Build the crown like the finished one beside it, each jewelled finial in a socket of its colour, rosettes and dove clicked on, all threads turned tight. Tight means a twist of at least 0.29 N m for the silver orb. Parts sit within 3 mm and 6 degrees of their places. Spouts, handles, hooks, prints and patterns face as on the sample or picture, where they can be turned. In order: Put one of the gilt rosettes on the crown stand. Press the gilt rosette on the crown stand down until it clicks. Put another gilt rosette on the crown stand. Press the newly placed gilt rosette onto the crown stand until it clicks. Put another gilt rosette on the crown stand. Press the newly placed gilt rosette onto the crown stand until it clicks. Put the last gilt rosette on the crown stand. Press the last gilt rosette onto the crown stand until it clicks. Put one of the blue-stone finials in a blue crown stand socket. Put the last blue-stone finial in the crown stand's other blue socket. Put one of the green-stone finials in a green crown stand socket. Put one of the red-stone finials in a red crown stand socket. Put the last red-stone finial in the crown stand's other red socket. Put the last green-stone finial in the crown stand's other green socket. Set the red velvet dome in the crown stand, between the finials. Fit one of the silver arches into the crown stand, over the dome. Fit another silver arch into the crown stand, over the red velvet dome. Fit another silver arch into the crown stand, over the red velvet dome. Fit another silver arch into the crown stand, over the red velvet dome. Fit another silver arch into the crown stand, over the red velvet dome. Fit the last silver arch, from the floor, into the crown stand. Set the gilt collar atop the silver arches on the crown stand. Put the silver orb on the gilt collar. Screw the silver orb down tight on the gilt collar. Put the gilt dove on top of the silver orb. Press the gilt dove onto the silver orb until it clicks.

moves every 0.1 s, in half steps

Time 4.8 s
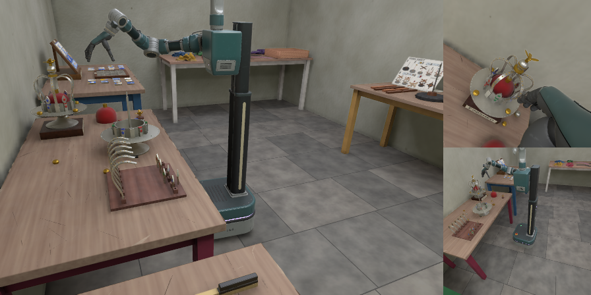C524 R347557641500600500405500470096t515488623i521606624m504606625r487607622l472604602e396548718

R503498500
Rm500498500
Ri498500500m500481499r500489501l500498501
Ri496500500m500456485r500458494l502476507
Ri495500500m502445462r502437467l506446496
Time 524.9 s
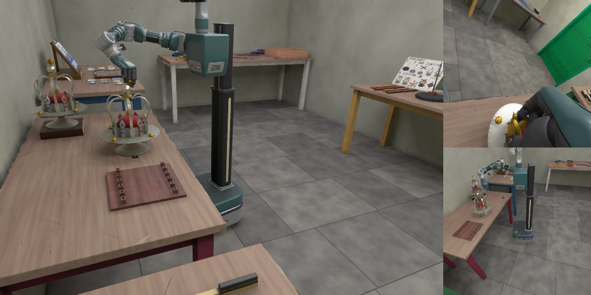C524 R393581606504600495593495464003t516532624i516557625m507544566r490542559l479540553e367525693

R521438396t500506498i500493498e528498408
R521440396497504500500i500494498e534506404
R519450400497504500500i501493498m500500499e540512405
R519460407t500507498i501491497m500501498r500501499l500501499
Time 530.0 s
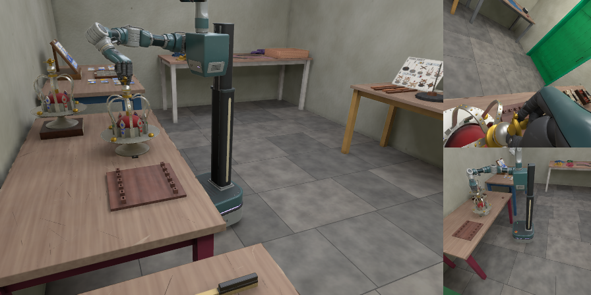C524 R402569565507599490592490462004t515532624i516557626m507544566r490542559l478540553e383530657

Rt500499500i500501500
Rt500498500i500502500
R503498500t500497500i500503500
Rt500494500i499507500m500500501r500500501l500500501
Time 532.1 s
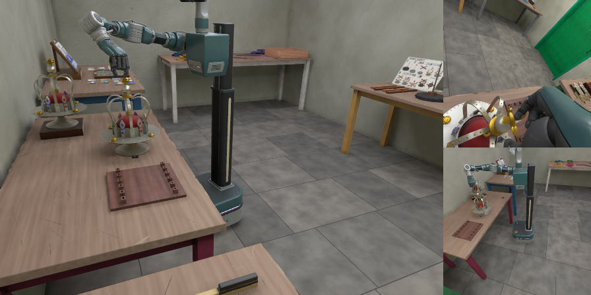C524 R396562568500600500592500461019t515523624i515571625m506543574r490540566l478539559e388524653

R500514503
R501514502
R501512502
R503516500i499501501
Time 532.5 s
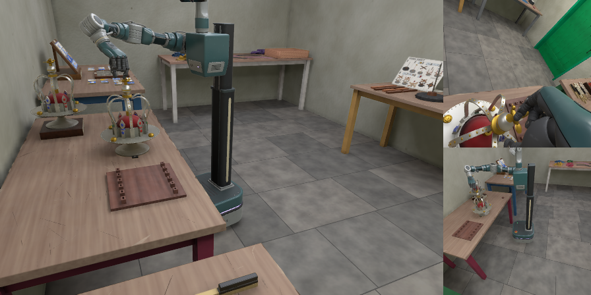C524 R395563568500600499592499461017t515523624i516568624m506543574r490540566l478539559e387526654

R504516499
R504514499
R502516499i499505501
R502516499i499506502
Ri499507502
Ri499508502
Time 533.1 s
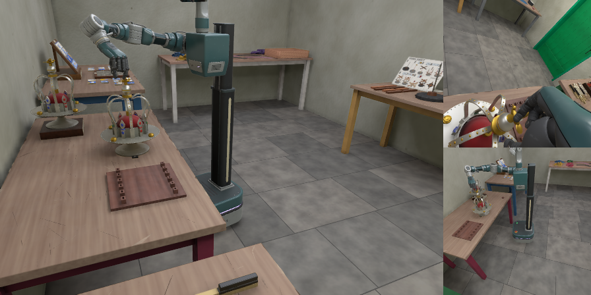C524 R395564568501600499592499461017t515523624i515567625m506543574r490540566l478539559e387526654

hold
Ri499509502
R503520498
R503524498i499510502
hold
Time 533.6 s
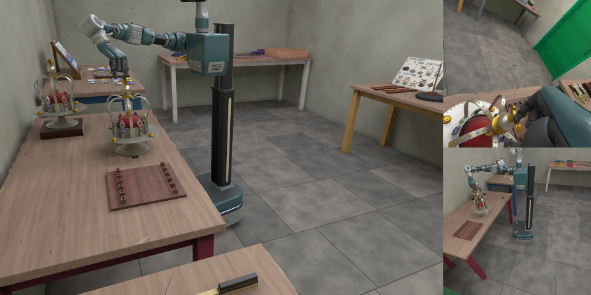C524 R395564569501600498592498460017t515523624i515567625m506543574r490540566l478539559e387527654

Ri499511501
Ri499512501
Ri499513501
hold
R505510496i498513502
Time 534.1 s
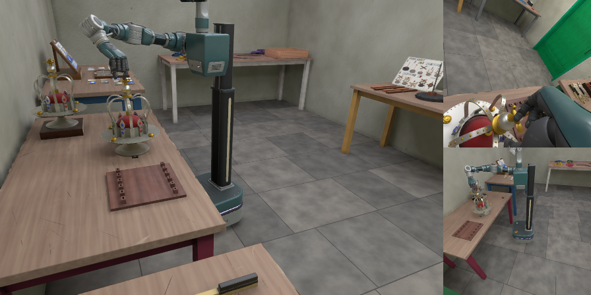C524 R395564569501600499592498460018t515523624i515568624m506543574r490540566l478539559e387527654

R505496496i498514502
R506478498
R509462499
R508456501i500501500
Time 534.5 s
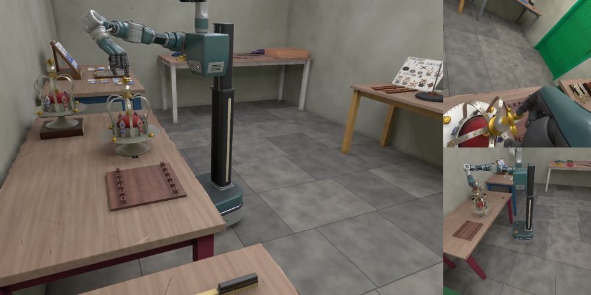C524 R396559568500600500592500461024t515523624i514581626m506543574r490540566l478539559e388525653

R504460502i501491499
R501470502i501490499
R503482500
Ri500496500
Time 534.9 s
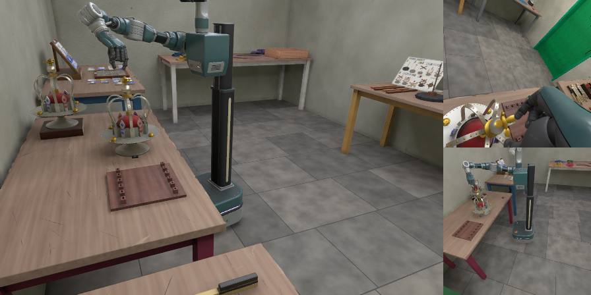C524 R395553568500600500592500461020t515523624i515572625m506543574r490540566l478539559e390521652

R504498502
hold
hold
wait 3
R502500503
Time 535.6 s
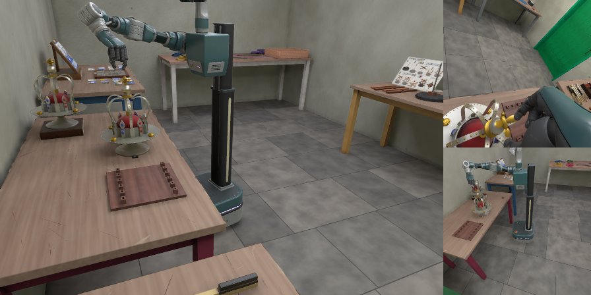C524 R395553568500600500592500461019t515523624i515571626m506543574r490540566l478539559e390521652

hold
hold
hold
R504470502
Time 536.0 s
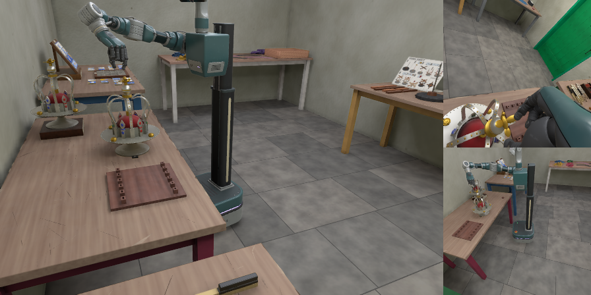C524 R395553568500600500592500461019t515523624i515571626m506543574r490540566l478539559e390521652

R504442502
R506442501
R506458501
R501466502
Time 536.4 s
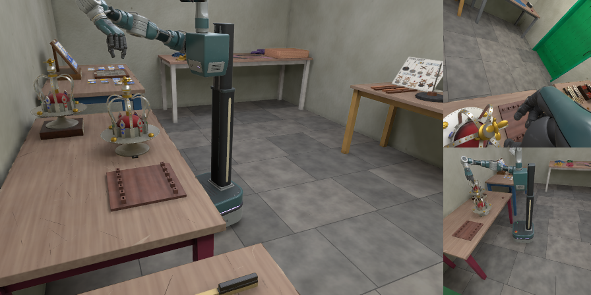C524 R395541568500600500592500461019t515523624i515571626m506543574r490540566l478539559e396516648

R501466502
R504466502e572486456
R506474505e579492453
R509486506
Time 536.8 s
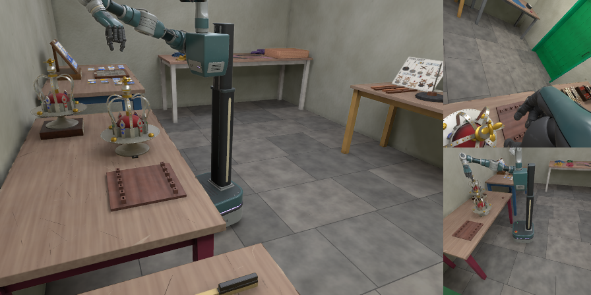C524 R395535568500600499592500461019t515523624i515571626m506543574r490540566l478539559e409513640

hold
hold
hold
hold
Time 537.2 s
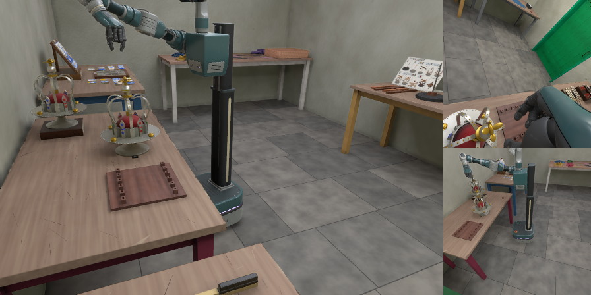C524 R395535568500600500592500461019t515523624i515571626m506543574r490540566l478539559e410513640

hold
hold
R504500505
hold
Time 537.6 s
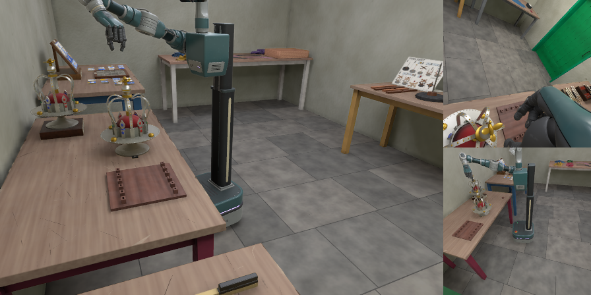C524 R395535568500600500592500461019t515523624i515571626m506543574r490540566l478539559e410513640

hold
hold
hold
hold
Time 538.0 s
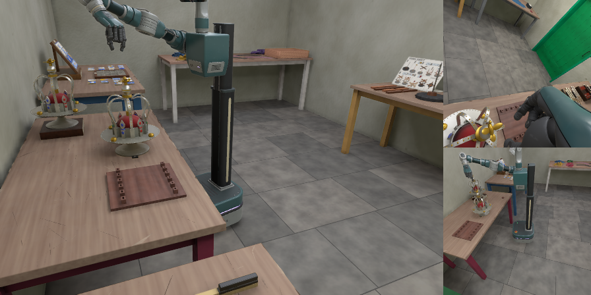C524 R395535568500600500592500461019t515523624i515571626m506543574r490540566l478539559e410513640

done
